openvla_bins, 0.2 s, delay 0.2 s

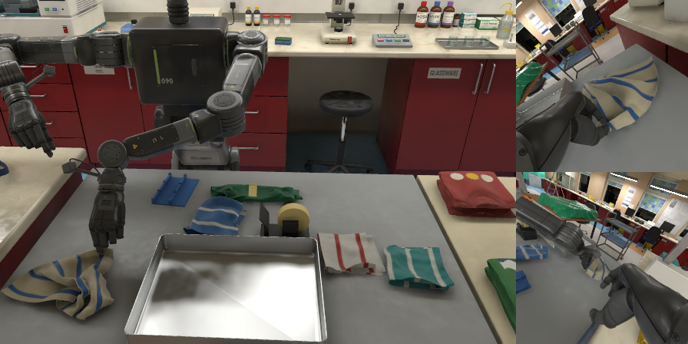R -542 -61 1139, 35 84 42, 31 32 -90, 28, tips 15 17 125, 15 76 126, 6 44 75, -9 40 66, -21 39 60. L -374 182 1053, -10 89 45, -9 -46 88, 0, tips 15 -40 124, 16 -55 125, 6 -45 62, -10 -43 56, -22 -42 51. Base. Camera 1520, 0 -86 -51

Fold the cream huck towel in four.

128 128 128 128 128 128 73 128 128 128 128 128 128 128 128 128 128 128 128 128 128 128 128 122 129 122 129 129 0 128 128 128 128 128 128 128 128 128 128 128 128 128 128 128 128 128 128
